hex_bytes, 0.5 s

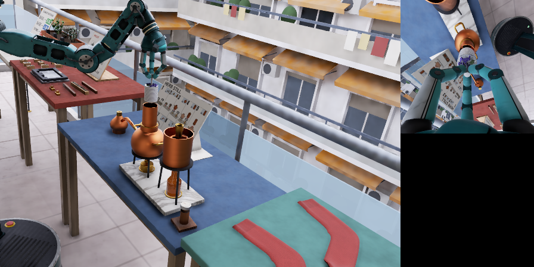R -143 387 1366, 0 100 0, -94 0 33, 8, tips 0 -12 152, 10 6 152, -12 7 152. Base. Camera 822, 4 41 91, 99 -11 0

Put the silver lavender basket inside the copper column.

8207EC8A57E37FF801FFF800800800800800800800800800800800800
